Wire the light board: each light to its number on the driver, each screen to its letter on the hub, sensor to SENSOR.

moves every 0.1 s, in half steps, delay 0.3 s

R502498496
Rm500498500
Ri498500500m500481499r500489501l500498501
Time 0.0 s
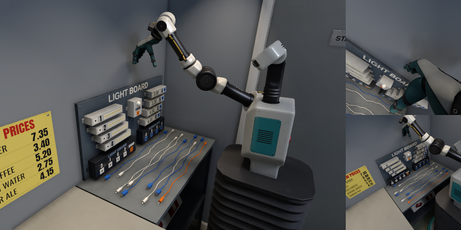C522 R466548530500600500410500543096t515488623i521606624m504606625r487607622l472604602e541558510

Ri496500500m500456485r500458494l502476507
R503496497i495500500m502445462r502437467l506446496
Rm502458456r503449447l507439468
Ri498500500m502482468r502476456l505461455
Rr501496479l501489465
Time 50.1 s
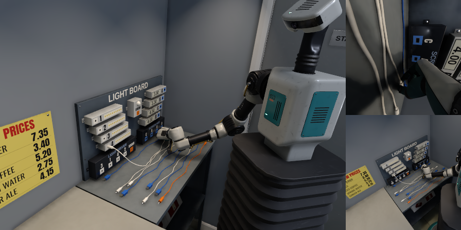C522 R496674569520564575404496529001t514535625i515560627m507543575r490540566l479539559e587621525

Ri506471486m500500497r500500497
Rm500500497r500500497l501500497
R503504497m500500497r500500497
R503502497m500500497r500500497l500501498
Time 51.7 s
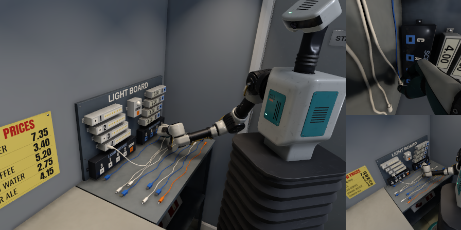C522 R496668569520564574404497529000t514536625i517558626m507545563r490542556l478542551e588619528

R549450474516462479500
R556438439513458480500
R552438405507460485500t503517494i502483493r499501500
R534448380500460491500t503519493i502480492
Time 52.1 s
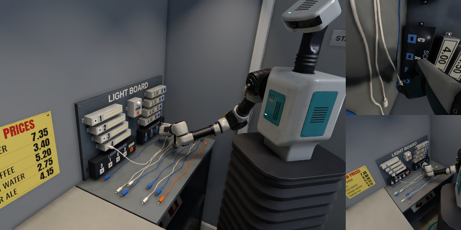C522 R500665569515558580401504516000t514536625i517558626m507545563r490543556l478542551e592616532

R513462368494458495500t504522491i503478490
R491474364491456496500t504525490i504476490
R472484367488456497500t504527488i505474488
R457488367487454499500t503528487i505473487
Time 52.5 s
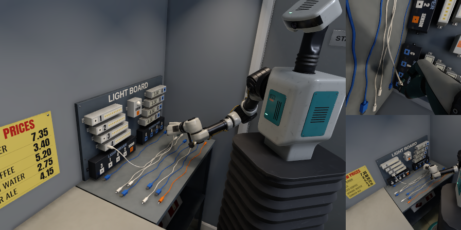C522 R508654551496554584401512488000t515536625i516558626m507545563r490543556l478542551e605608540

R451492370487454501500
R445494372488452503500t503527488i505472487
R440496374488452503500
R433498380489454504500
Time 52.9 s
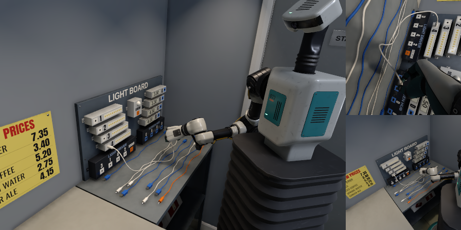C522 R502651526473560575410512458000t515537624i516558626m507545563r490543556l478542551e610619527

R423504384489454504500
R409512400489456504500
R393522421491460505500
R382536449494464504500
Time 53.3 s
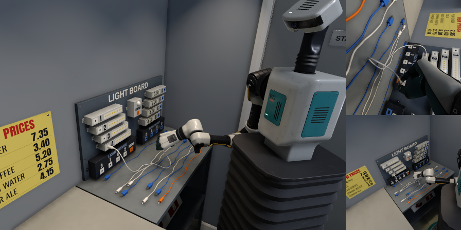C522 R489651502451564559427506432000t514537624i516558626m507545563r490543556l478542551e606630507

R378550474497466503500
R386552495497472503500
R403546511497480503500
R430528519497488501500
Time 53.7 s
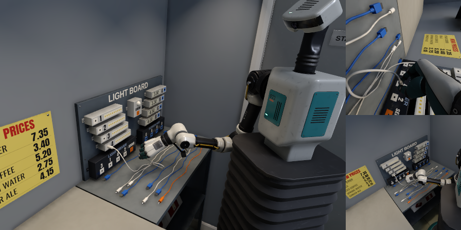C522 R468657488436565542447502415000t514537624i516558626m507545563r490543556l478542551e590633497

R453512516
R476500509
R490496502t503520492i504479491r500500499
Rt502513496i502486495
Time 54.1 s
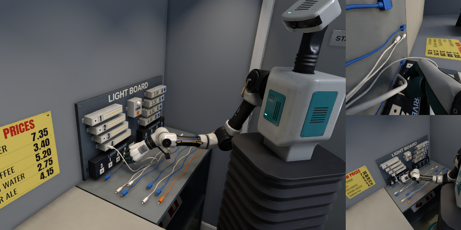C522 R450665491431565533458500409000t514537624i516558626m507545563r490543556l478542551e573629500

hold
R503498499
hold
hold
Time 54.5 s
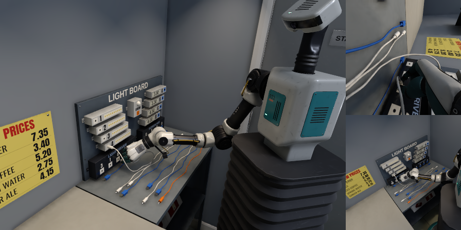C522 R448665491431565532458500409000t514536625i516558626m507545563r490543556l478542551e569628500

R503498499
R505498498
hold
hold
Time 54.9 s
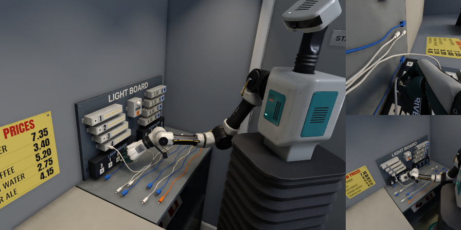C522 R448665491431565532458500409001t514536625i516558626m507545563r490543556l478542551e569628500

R501496498
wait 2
R496496498501502503500
R489496500504504506500
R489496500504504506500
R490496502
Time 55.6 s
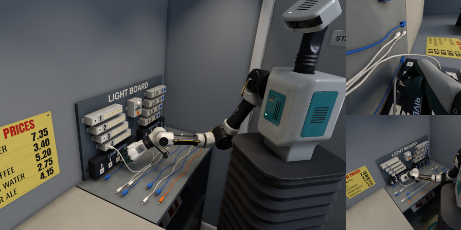C522 R449666491431565532458500409001t514536625i516558626m507545563r490543556l478542551e570628500

R492496503
R492496503
R492496503
R492494503t501516495i502485495
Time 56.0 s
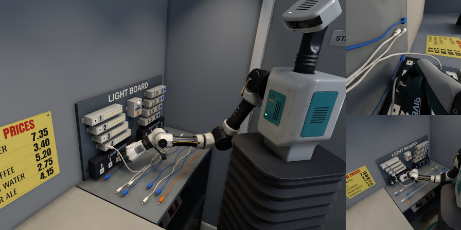C522 R447665492430562535456500410001t514536625i516558626m507545563r490543556l478542551e569628498

Rt501519493i503482493
Rt501521492i504480492
Rt501524490i504477490
Rt502526489i504475488
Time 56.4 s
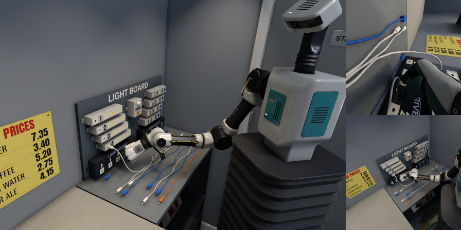C522 R445665492430562535456500410001t515536625i516558626m507545563r490543556l478542551e567628499

Rt502528487i501472486
Rt503527488
hold
hold
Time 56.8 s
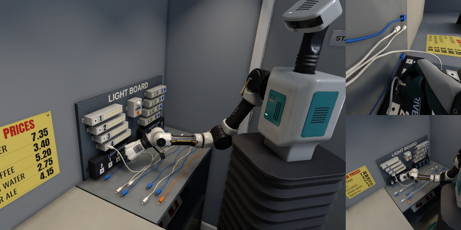C522 R445665493430562535456500410000t515537624i519558626m507545563r490543556l478542551e567628499

R493496501
R492496503
R490496502
R489496504
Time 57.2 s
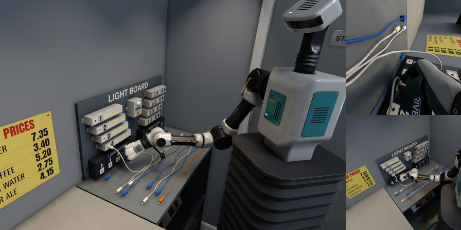C522 R445665493430562535456500410000t515537624i517557626m507545563r490543556l478542551e567628499

R487496505
R487494505
hold
hold
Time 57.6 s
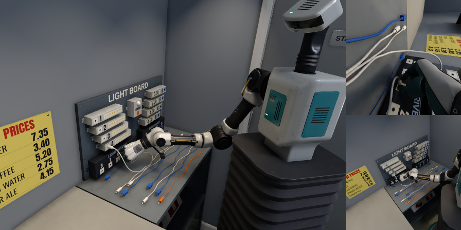C522 R445665493430563535456500410000t515537624i517557626m507545563r490543556l478542551e566627499

hold
R487496505
hold
hold
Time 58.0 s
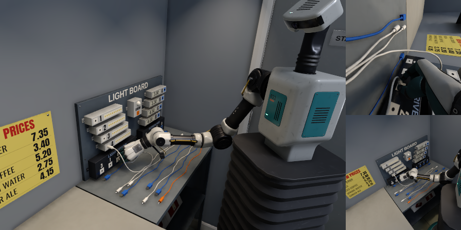C522 R445665493430563534456500410000t516537624i517558626m507545563r490543556l478542551e566627499

R484494506
hold
hold
R484496506
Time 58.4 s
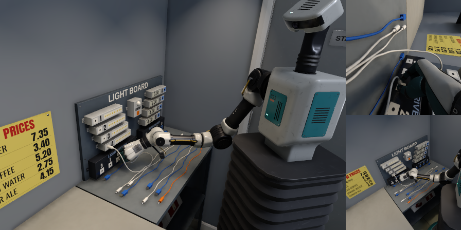C522 R444665493430563534456500410000t516537624i517558626m507545563r490543556l478542551e566627499

hold
hold
hold
hold
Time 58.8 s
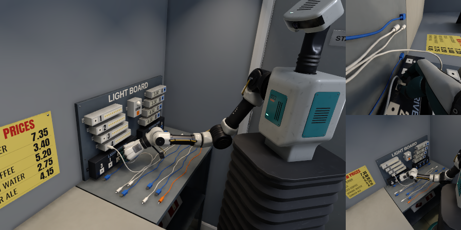C522 R444665493430563534456500410000t517537624i517558626m507545563r490543556l478542551e565627499

R489496506t500514495i501485494
R491496505t499500500i500499500
R492496503t500498500i500502500
R495496502499500502500t500496500i501504500
R507500494496500500500t500494499i500505499m500500502r500499502l500499501
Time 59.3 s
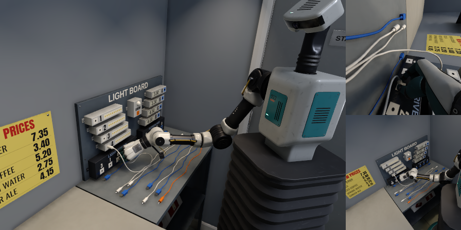C522 R444665493430563534456500410000t517536624i517558626m507545563r490543556l478542551e565627499

R520500489494498499500t499494500i498505499m500499507r500497503l501497503
R526500485493498501500t499497500i498502499m499499508r500498506l500498505
R525500487493498501500t499500500m499499507r500499504
R517500492t499501500m500500502l500500502
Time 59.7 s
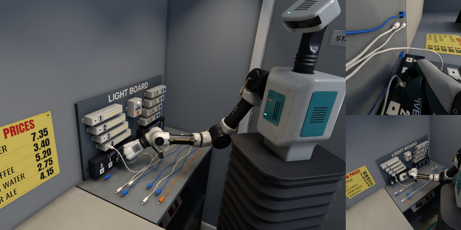C522 R444666494430563533456499410007t517532624i517563626m507545564r490542557l478541552e565627499

R508498497m500500502r500500502l501500502
Rm500500502r500500502
Ri500499500r500500502
Rm500500502r500500502l500500502
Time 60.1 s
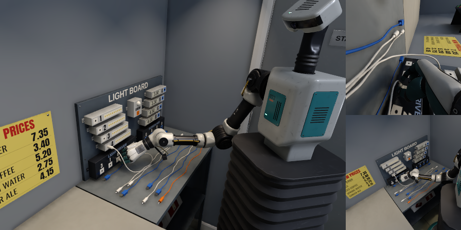C522 R447666491429564530457495410009t516530624i516564625m506543571r490541561l478539556e569628501

Rt500505500i500497500r500500503l500500502
R500496500i500497500
Ri500497500
Rt500504500i500496500
Rt499499500
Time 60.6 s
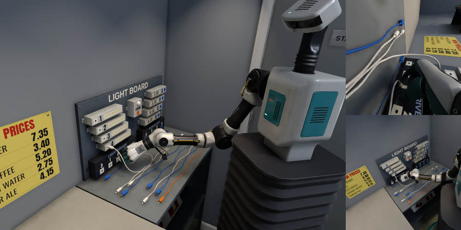C522 R448666492429564530457495410007t515531624i516563625m506543574r490541564l478539559e570628501

Ri500496500
R500498500t500501500i500500499
R497498501t501512496i502492497m500500499r500500499l501500499
R495496502t501518494i502487495m500500497r500500497l501500497
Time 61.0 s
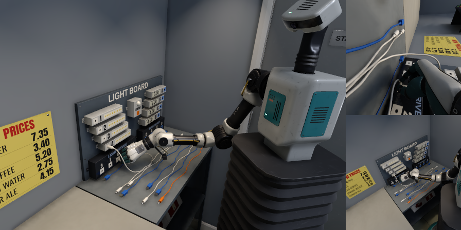C522 R447666492429564530457495410001t516535625i516559625m506543574r490541566l478539559e569628501

R496494500
R494492499t501518493i502484494m500500497r500500497
R490492502t501516494i503486495m500500497r500500497l501501498
R487494505t500510497i501492498m500500497l500501498
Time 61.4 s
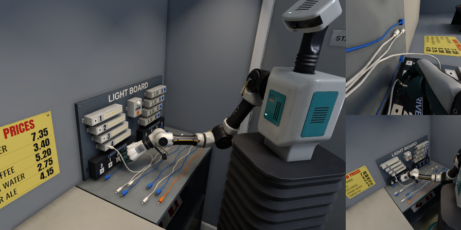C522 R447666492429564530457495410000t516537624i516557624m506543573r490541565l479539558e569628501

R483494508499500502500t499506498i501497499m500500497r500501498
R481494507i500496499m500500499
R478492510t497507498i500494498m500500501r500500501l500500501
R480494506i500492497
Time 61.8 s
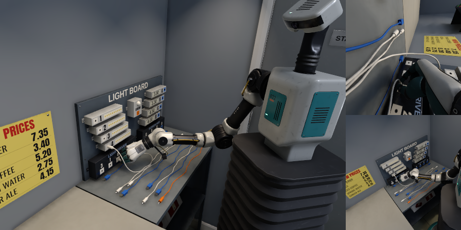C522 R447666492430565530457495410000t517537624i517557625m506544569r490541561l479540555e568628501

Rt498508498i501490497
Rt501509497i502490497
Rt501511497i502490497
Rt501513496i502489496m500500499r500500499
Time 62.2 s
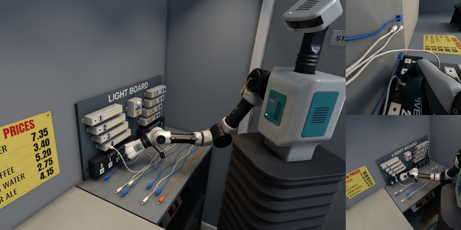C522 R444665493429564529457494410000t515537624i516558625m507543569r490541561l478540555e566627502

Rt501510497i501491497
R500500500t500503499i500497499m500500499r500500499
Rt500498500i500501500m500500501r500500501
R501500498t500496500i500503500m500500501r500500501
R503500497t500496500i500503500
R509500495
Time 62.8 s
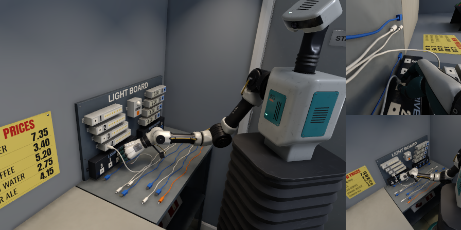C522 R444665493429564530457494410000t515537624i516558625m507544568r490541561l478540556e566627501

R515500491
R518502488t500499500m500500501r500500501l500500501
R518500488t500498500i499501500m500500502r500500502l500500502
R512498492i499502500
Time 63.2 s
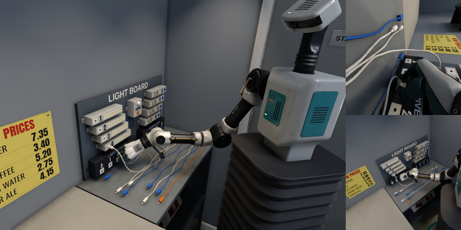C522 R444666493429564530457494410004t515533624i516561625m507544569r490541562l478540556e567627501

R506498496m500500502r500500502l500500502
Rm500500502r500500502
Rm500500502
Rm500500502r500500502
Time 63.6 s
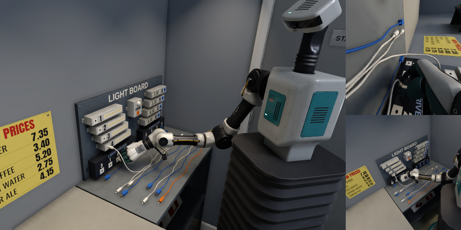C522 R447666491429564530457494410007t515531624i516562625m507544571r490541563l478540557e569628501

Rl501499501
hold
hold
R501496498
hold
hold
Rt500504500i500496500
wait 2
Rt500503500i501496500
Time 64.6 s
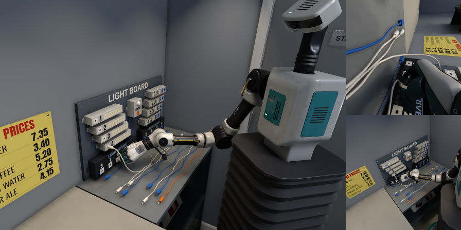C522 R447666491429564530457494410008t515531624i515563625m507543574r490541566l479539560e569628501

Rt500499500i501496500
R501498498i501496500
R497498501t500505499i500496499r500500499
R497496503t501515496i501489496m500500497r500500497l500500498
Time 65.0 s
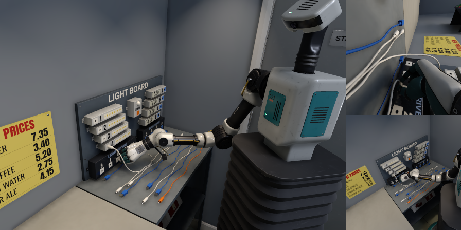C522 R447666492429564530457494410002t515534624i516559625m507544574r490541566l479539560e569628501

R497494503t502517495i502488495
R495492502t502519493i503484493m500500497r500500497l501500497
R492492503502502501500i503484493m500500497r500500497
R489492504t500512496i501490496m500500497l501501497
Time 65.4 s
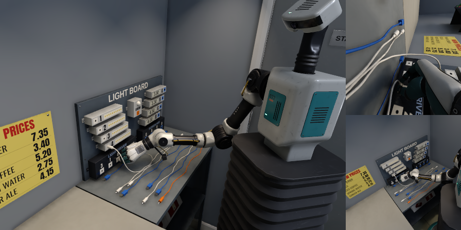C522 R447667492429564530457494410000t515535624i516556625m507544573r490541565l479539559e569628501

R484492506502500501500t498506498i500496498m500500497r500500497
R481492509t498505499i500496499r499501498l500501499
R478492510t498505498m500500501r499501500
R479492508t496507498i501494498l500500501
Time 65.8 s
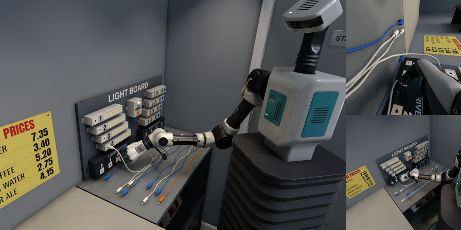C522 R447666492430565530456495410000t517537624i517555625m507544569r491540562l479539556e569628501

R485496504t498508497i502491497r500500501
Rt499510497i502489496
Rt500512496
Rt500513496i501488496
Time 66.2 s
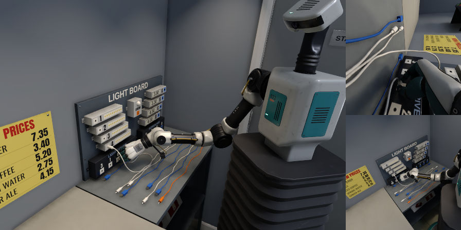C522 R445665493429564530457495410001t516535624i516558625m507544569r490541561l479540555e566627501

hold
R497496501t500507498i501494498
R500496500t500499500i501500500
Rt500498500i500502500
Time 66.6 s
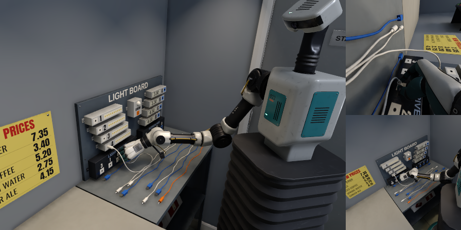C522 R444665493430564530457495410000t515535624i516557625m507544569r490541561l479540555e566627501

R501498498t500497500i500503500
R506500496
R512500492t500498500i500502500
R517500492i499502500m500500502r500500502l500500501
R518500490i499502500l500500502
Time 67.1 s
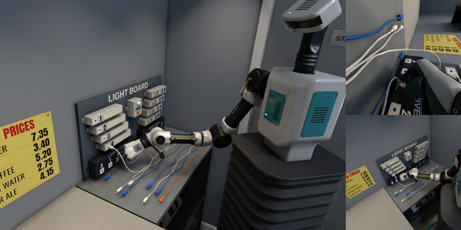C522 R444665493429564530457495410004t515532624i516559625m507544569r490541561l479540555e566627501

R515500491i499502500m500499503r500499503
Rm499500502r500500502l500500502
R503498497i500501500m499500502r500500502
Rm500500502r500500502
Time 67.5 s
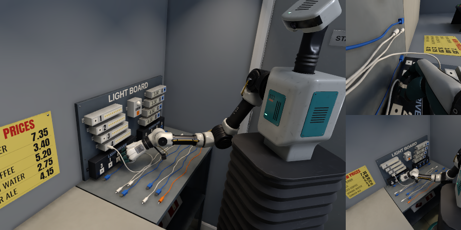C522 R447666492429564530457495410007t515531624i516562625m507544571r490541563l479540557e569628501

Rl500499501
Rt500504500i500496500m500500501
hold
R502498501i500496500l501500501
Rt500504500i501496500
